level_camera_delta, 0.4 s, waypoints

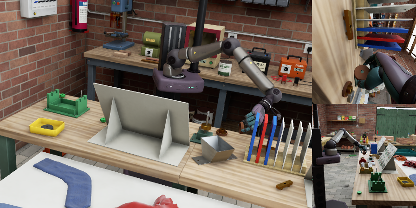R 478 664 1467, -77 64 3, -7 -3 -100, 33, tips 15 13 124, 15 77 125, 6 44 67, -10 40 59, -21 40 54. Base. Camera 733, 3 37 93, 100 -9 0

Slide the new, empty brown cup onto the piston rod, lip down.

R458473492488512463485t501512499i501488498m500500497r500501498l500501498 B500500500
